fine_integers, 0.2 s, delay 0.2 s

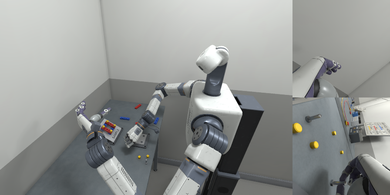R 479 19 47, 61 10 -79, 3 99 14, 0, tips 18 35 106, 19 55 108, 6 44 67, -10 41 60, -22 40 54. L 543 188 426, 3 -99 13, -99 -5 -14, 96, tips 15 12 123, 21 -106 124, 4 -106 125, -13 -107 122, -28 -104 102. Camera 204 693 784, 19 -86 -48, -97 -22 0
47889,1872,4746,927,24841,1685,0,1774,3523,10617,1875,5487,10755,643,4367,6709,-995,4105,5973,-2172,4023,5411,54258,18816,42586,10746,-11999,14051,9600,1503,1196,12309,2112,-10563,12425,397,-10616,12531,-1256,-10692,12153,-2814,-10436,10223

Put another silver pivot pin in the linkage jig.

42529,-4591,4247,638,24880,1693,18,1773,3831,10501,1875,5186,10657,644,4411,6710,-976,4195,5964,-2118,4022,5416,54240,18779,42593,10748,-12002,14056,9600,1502,1196,12309,2112,-10563,12425,397,-10616,12531,-1257,-10692,12153,-2814,-10436,10223
